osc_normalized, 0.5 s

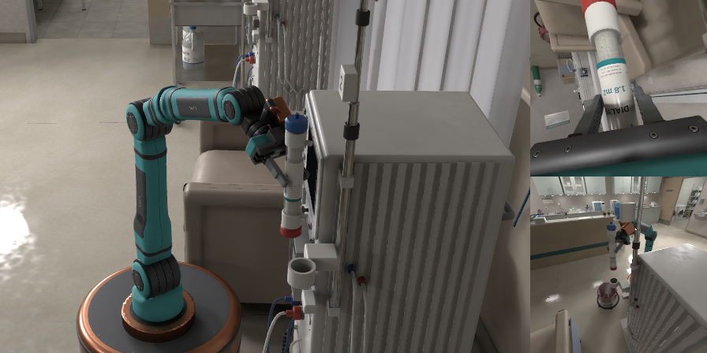R 669 368 1368, 76 46 -45, -52 85 0, 49. Camera 2075 161 2193, -86 9 -50, 8 100 3

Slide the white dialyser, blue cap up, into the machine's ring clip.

[0.025, 0.126, -0.313, -0.001, -0.005, 0.024, 0.29]
